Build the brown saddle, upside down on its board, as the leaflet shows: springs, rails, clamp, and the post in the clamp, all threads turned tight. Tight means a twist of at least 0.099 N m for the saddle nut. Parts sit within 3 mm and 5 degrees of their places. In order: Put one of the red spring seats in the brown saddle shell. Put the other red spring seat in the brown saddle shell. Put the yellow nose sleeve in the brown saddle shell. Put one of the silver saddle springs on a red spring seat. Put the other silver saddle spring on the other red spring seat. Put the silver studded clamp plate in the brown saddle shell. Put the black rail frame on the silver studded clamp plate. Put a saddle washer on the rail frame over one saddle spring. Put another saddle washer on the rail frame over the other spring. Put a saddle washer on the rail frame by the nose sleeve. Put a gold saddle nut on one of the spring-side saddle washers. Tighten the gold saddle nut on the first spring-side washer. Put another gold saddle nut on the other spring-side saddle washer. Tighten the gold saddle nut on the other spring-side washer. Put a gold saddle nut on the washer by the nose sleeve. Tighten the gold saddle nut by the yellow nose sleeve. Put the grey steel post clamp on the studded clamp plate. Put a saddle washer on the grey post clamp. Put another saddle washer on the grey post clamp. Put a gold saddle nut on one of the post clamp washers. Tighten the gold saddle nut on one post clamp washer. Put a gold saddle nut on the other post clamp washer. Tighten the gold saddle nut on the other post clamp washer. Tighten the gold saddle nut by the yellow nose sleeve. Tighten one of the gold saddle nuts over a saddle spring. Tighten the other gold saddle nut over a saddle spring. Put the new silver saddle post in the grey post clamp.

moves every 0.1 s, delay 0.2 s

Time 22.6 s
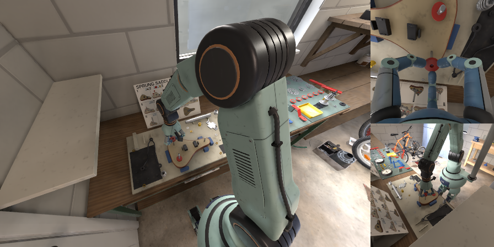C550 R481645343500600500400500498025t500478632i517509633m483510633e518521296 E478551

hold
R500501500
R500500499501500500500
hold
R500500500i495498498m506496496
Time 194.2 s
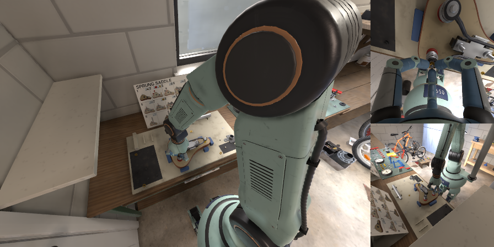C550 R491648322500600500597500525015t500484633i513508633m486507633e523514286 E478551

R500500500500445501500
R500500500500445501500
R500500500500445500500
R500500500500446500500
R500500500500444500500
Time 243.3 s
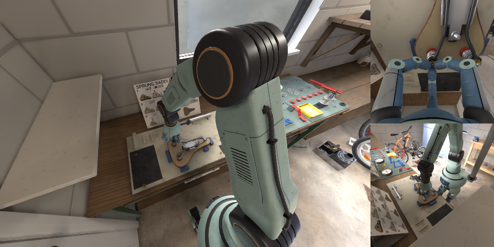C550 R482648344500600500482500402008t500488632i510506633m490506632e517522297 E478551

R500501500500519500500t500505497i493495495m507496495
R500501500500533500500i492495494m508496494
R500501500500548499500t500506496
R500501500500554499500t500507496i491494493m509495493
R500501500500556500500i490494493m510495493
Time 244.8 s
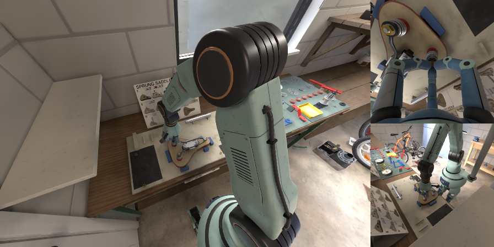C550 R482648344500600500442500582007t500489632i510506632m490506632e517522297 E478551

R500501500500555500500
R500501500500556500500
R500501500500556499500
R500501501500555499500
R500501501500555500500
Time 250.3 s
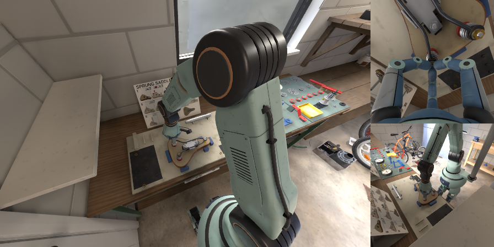C550 R482648345500600500418500442008t500489632i510506632m490506632e517522298 E478551

R500501501500557500500
R500501501500556500500t500508494i487493490m512492490
R500501501500554500500
R500501501500554500500t500510493i486492488m513492489
R500501501500556500500
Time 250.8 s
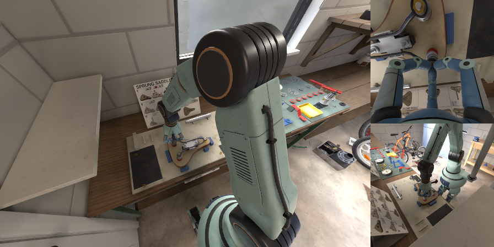C550 R482648344500600500406500533008t500489632i510506632m490506632e517522298 E478551

R500501501500556500500i485492488m514491488
R500501501500557499500t500511492i484491487m515491487
R500501501500555499500
R500501501500554500500t500512491i483491485m516490486
R500501501501555500500
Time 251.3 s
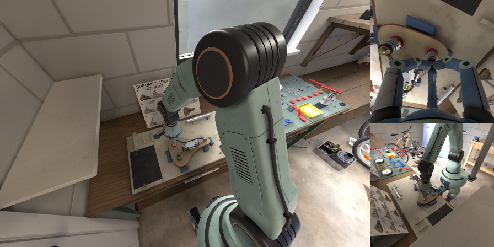C550 R482648344500600500491500600007t500489632i510506632m490506632e517522298 E478551

R500501501501556500500
R500501501500555500500
R501501501500556500500
R500501500500556500500
R500501500500556500500
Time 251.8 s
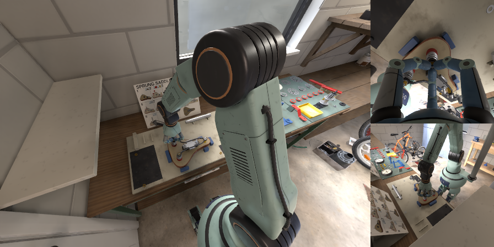C550 R482648345500600500574500567007t500489632i510506632m490506632e517522298 E478551

R500501500500556500500
R500501500500556499500
R500501500500553499500
R500501500500533500500
hold
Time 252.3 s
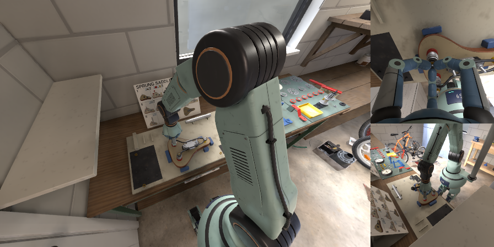C550 R482648345500600500591500459008t500489632i510506632m490506632e517522298 E478551

hold
R500500500
hold
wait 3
Rt500511492i484491487m515490487
Rt500505497i492496495m507495495
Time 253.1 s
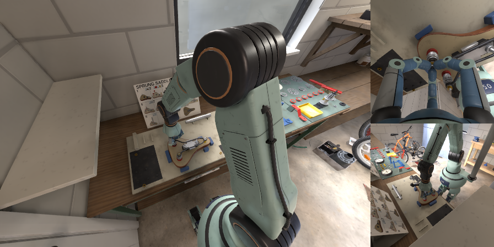C550 R482648344500600500576500435008t500489632i510506632m490506632e517522298 E478551

Rt500499500i501500500m499500500
Rt500497500i502501500m498501500
Rt500496500i504502500m496502500
hold
Rt500498500i502502500
Ri501501500
Rt500499500
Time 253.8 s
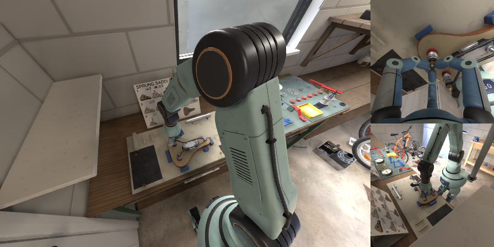C550 R482648344500600500576500435013t500485632i513507632m488507632e517522298 E478551

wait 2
R504495500
R511490499t500497500i502502500m498501500
R524493497500498500500
R537500495500497500500i502501500m498501500
R546503494500497500500
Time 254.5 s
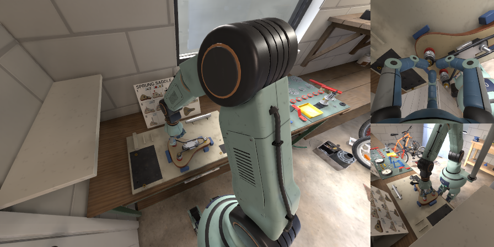C550 R485646344500600500576500435019t500482632i515509633m485509633e519521296 E478551

R552504493500497500500
R553503493500497500500
R553503493500497499500
R553504493500497499500
R552504493500496499500
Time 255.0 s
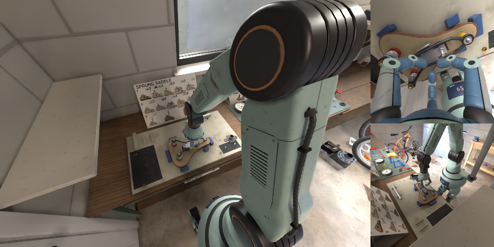C550 R508647341499600500580501439022t500481632i516509633m484509633e529516293 E478551

R553504493500496499500
R552506494500497499500
R549513494500497499500
R543521494500497499500
R531530496
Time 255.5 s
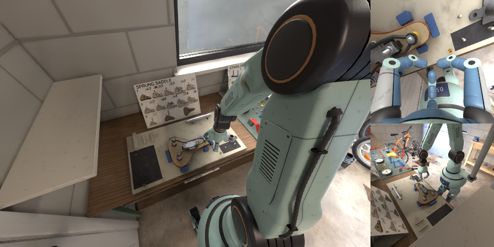C550 R540650337499600500584501445022t500481632i516509633m484509633e540514291 E478551

R519535497500499499500
R509532499
R503523500
R501512500
R500504499
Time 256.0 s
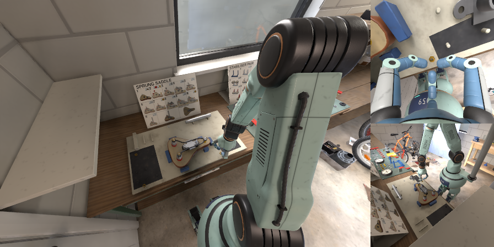C550 R552666335499600500585500447022t500481632i516509633m484509633e546521305 E478551

hold
hold
R499504499500501500500
R499508499500502500500
R500509499
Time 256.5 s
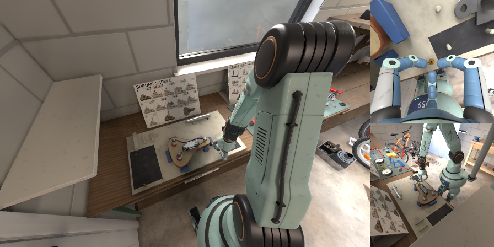C550 R552668335500600500585500447022t500481632i516509633m484509633e546523308 E478551

R500507500
R500504500
R500502500
hold
Rt500505500i496498500m504498500
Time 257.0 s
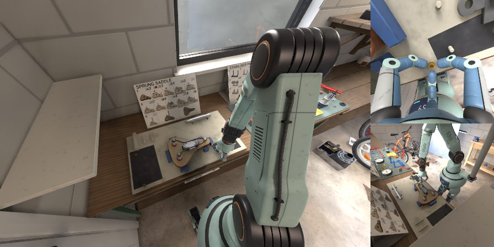C550 R552672335500600500584500446022t500481632i516509633m484509633e546526311 E478551

hold
Rt500505500i496498500m504497500
Rt500504500i495497500m504497500
Rt500504501m504497500
Rt500504501i495497500m505498500
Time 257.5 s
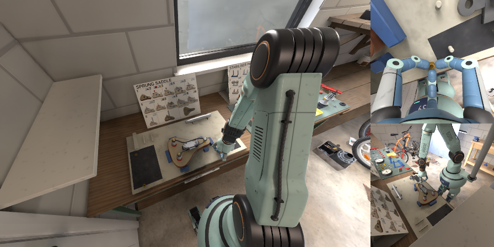C550 R552672335500600500584500446013t500486632i513507633m488507633e546526312 E478551

Rt500499500i499500499m501500499
Rt500501498i497498497m504498497
hold
hold
R499492501500499500500
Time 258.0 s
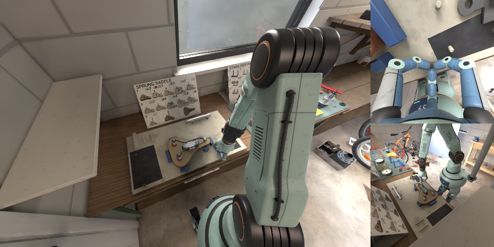C550 R552672335500600500584500446008t500488633i510506633m490506633e546526311 E478551

R499484501500496500500
R498483501500489500500
R496486502500480500500
R495490504500471500500
R494493504499463500500
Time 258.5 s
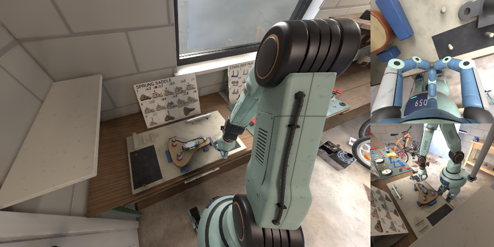C550 R552666335500600500590500456008t500488632i510505632m490506633e546522307 E478551

R493494504500459500500
R492494505500456500500
R492494505500456500500
R492493505500455500500
R492493505500456501500
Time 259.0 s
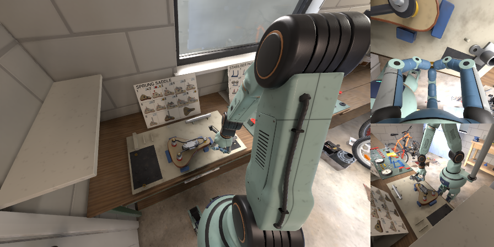C550 R548662337500600500596500529008t500488632i510505632m490506633e543520303 E478551

R492494505500456501500
R492494505500456500500
R492493505500455500500
R492493505500455500500
R492493505500455500500
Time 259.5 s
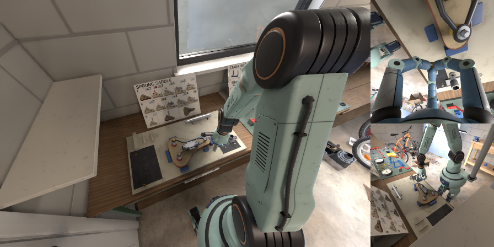C550 R544658340500600500550500587008t500488632i510505632m490506633e541519301 E478551

R492493505500455500500
R492494505500455500500
R492494505500455500500
R492494505500456500500
R492493505499455500500
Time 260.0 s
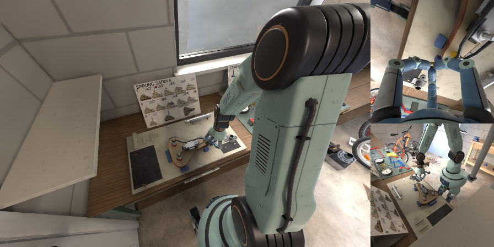C550 R539654343500600501459500591008t500488632i510505632m490506633e540517299 E478551

R492493505499455500500
R492493505500456500500
R493494504500456500500
R492493505500454501500
R492493505500455501500
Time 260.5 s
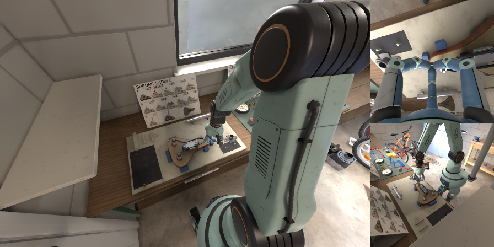C550 R535651345500600500405500530008t500488632i510505632m490506633e538517297 E478551

R492494505500456500500
R492494505500456500500
R492494505500457500500
R493494504500460500500
R495496503500468500500
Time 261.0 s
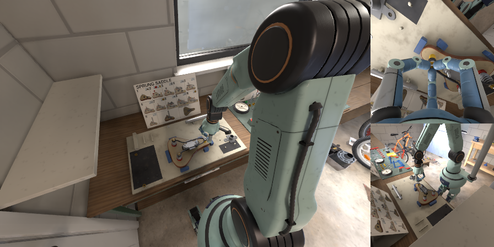C550 R530647348500600500414500448008t500488632i510505632m490506633e537516296 E478551

R496498502500476500500
R497504502500484500500
R499508501500492500500
R500507500500497500500
hold
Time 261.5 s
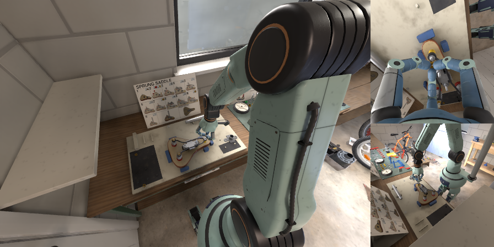C550 R528646349500600500447500415008t500488632i510505632m490506633e536516296 E478551

hold
hold
R500501500
R500503500
R500505500
R500506500
